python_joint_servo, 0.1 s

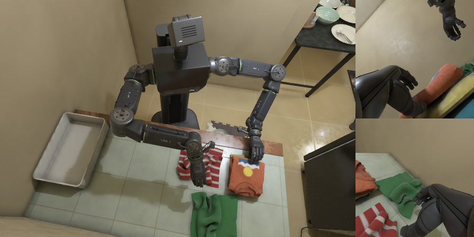R joints 106 21 -101 94 68 -68 87, 582 10 1012, 1 17 -98, 100 -7 0, 56, tips 12 5 105, 17 73 105, 4 73 105, -10 75 102, -23 75 92. L joints 45 82 -79 115 -81 -38 152, 527 296 932, 81 -29 -52, -49 17 -86, 37, tips 13 -15 105, 17 -64 105, 3 -65 106, -11 -64 102, -23 -66 92. Torso joints 674. Base. Camera 738 -148 1909, -45 10 -89, 17 99 2
right.servo_j([1.843, 0.363, -1.761, 1.637, 1.189, -1.188, 1.526])
right.gripper.move(0.056)
right.move_thumb(0.012, 0.005, 0.105)
right.move_index(0.017, 0.073, 0.105)
right.move_middle(0.004, 0.073, 0.105)
right.move_ring(-0.010, 0.075, 0.102)
right.move_little(-0.023, 0.075, 0.092)
left.servo_j([0.781, 1.428, -1.385, 2.014, -1.408, -0.667, 2.659])
left.gripper.move(0.037)
left.move_thumb(0.013, -0.015, 0.105)
left.move_index(0.017, -0.064, 0.105)
left.move_middle(0.003, -0.065, 0.106)
left.move_ring(-0.011, -0.064, 0.102)
left.move_little(-0.023, -0.066, 0.092)
torso.move(0.674)
base.move(0.000, 0.000, 0.000)

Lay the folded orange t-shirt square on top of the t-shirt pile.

left.servo_j([0.764, 1.406, -1.395, 1.977, -1.483, -0.713, 2.717])
left.gripper.move(0.030)
left.move_thumb(0.013, -0.022, 0.104)
left.move_index(0.017, -0.061, 0.105)
left.move_middle(0.003, -0.063, 0.105)
left.move_ring(-0.011, -0.062, 0.102)
left.move_little(-0.023, -0.064, 0.092)
